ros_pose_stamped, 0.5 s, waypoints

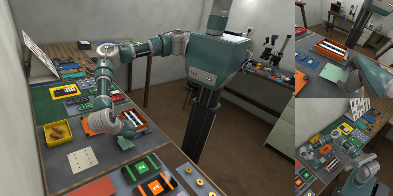R 436 -119 41, -9 -28 -95, -98 22 2, 23, tips 15 20 124, 15 71 125, 7 45 63, -10 42 57, -22 41 52. Base. Camera 792 326 591, -63 -57 -52, -70 71 8
pose: {position: {x: 0.4358, y: -0.1192, z: 0.0411}, orientation: {x: 0.620, y: -0.770, z: 0.085, w: 0.124}}
gripper: {position: 0.0231}
thumb: {thumb_x: 0.0154, thumb_y: 0.0198, thumb_z: 0.1239}
index: {index_x: 0.0149, index_y: 0.0709, index_z: 0.1251}
middle: {middle_x: 0.0067, middle_y: 0.0448, middle_z: 0.0632}
ring: {ring_x: -0.0102, ring_y: 0.0419, ring_z: 0.0568}
little: {little_x: -0.0216, little_y: 0.0413, little_z: 0.0517}
base: {forward: 0.0000, left: 0.0000, turn_left: 0.000}

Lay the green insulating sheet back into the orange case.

pose: {position: {x: 0.4355, y: -0.1194, z: 0.0502}, orientation: {x: 0.620, y: -0.770, z: 0.084, w: 0.125}}
gripper: {position: 0.0079}
thumb: {thumb_x: 0.0150, thumb_y: 0.0236, thumb_z: 0.1231}
index: {index_x: 0.0153, index_y: 0.0674, index_z: 0.1243}
middle: {middle_x: 0.0068, middle_y: 0.0438, middle_z: 0.0662}
ring: {ring_x: -0.0102, ring_y: 0.0419, ring_z: 0.0588}
little: {little_x: -0.0216, little_y: 0.0403, little_z: 0.0537}
base: {forward: 0.0000, left: 0.0001, turn_left: 0.000}
